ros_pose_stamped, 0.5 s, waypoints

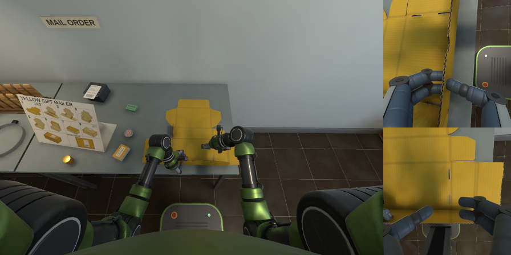R 439 -123 118, 20 3 -98, 6 -100 -2, 41, tips 0 -32 130, 12 26 131, -12 26 131. L 386 44 49, 23 -41 -88, -97 0 -26, 0, tips 0 5 125, 12 -9 129, -12 -7 128. Base. Head 0 60. Camera 97 -1 925, 50 0 -87, 0 -100 0
right_pose: {position: {x: 0.4385, y: -0.1226, z: 0.1176}, orientation: {x: -0.994, y: -0.027, z: -0.102, w: 0.013}}
right_gripper: {position: 0.0408}
right_thumb: {thumb_x: 0.0000, thumb_y: -0.0316, thumb_z: 0.1301}
right_index: {index_x: 0.0115, index_y: 0.0263, index_z: 0.1305}
right_middle: {middle_x: -0.0115, middle_y: 0.0263, middle_z: 0.1306}
left_pose: {position: {x: 0.3863, y: 0.0445, z: 0.0492}, orientation: {x: 0.665, y: -0.706, z: 0.237, w: 0.059}}
left_gripper: {position: 0.0000}
left_thumb: {thumb_x: 0.0000, thumb_y: 0.0054, thumb_z: 0.1246}
left_index: {index_x: 0.0115, index_y: -0.0089, index_z: 0.1285}
left_middle: {middle_x: -0.0115, middle_y: -0.0073, middle_z: 0.1282}
base: {forward: 0.0000, left: 0.0000, turn_left: 0.000}
head: {pan: -0.002, tilt: 1.048}

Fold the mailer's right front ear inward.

right_pose: {position: {x: 0.3576, y: -0.2039, z: 0.0896}, orientation: {x: -0.997, y: 0.003, z: -0.059, w: 0.049}}
right_gripper: {position: 0.0403}
right_thumb: {thumb_x: 0.0000, thumb_y: -0.0297, thumb_z: 0.1290}
right_index: {index_x: 0.0115, index_y: 0.0271, index_z: 0.1307}
right_middle: {middle_x: -0.0115, middle_y: 0.0272, middle_z: 0.1308}
left_pose: {position: {x: 0.3867, y: 0.0451, z: 0.0441}, orientation: {x: 0.664, y: -0.706, z: 0.238, w: 0.058}}
left_thumb: {thumb_x: 0.0000, thumb_y: -0.0076, thumb_z: 0.1165}
left_index: {index_x: 0.0115, index_y: 0.0055, index_z: 0.1204}
left_middle: {middle_x: -0.0115, middle_y: 0.0049, middle_z: 0.1206}
base: {forward: 0.0000, left: -0.0001, turn_left: 0.000}
